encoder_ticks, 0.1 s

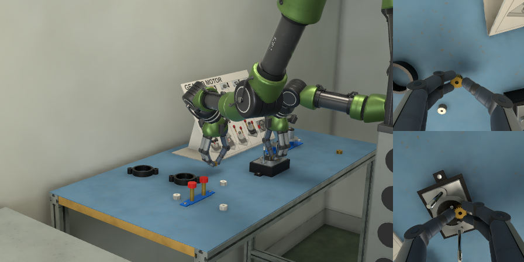R joints -8 -19 113 -17 -58 -153, 409 -204 58, 0 -1 -100, -97 25 0, 10, tips 0 -14 144, 12 14 146, -12 13 146. L joints -23 24 62 40 -85 90, 543 -46 45, 0 1 -100, -32 -95 0, 10, tips 0 14 144, 12 -13 146, -12 -14 146. Torso joints 768. Base. Camera -541 1368 646, 61 -74 -27, -77 -64 1
1957,1837,3335,1854,1390,302,10,0,-14,144,12,14,146,-12,13,146,1792,2320,2752,2502,1086,3074,10,0,14,144,12,-13,146,-12,-14,146,768,0,0,2048

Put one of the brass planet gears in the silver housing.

1957,1837,3338,1853,1388,302,0,0,-3,140,12,5,143,-12,4,143,1792,2320,2753,2502,1085,3074,0,0,4,140,12,-6,144,-12,-4,142,768,0,0,2048
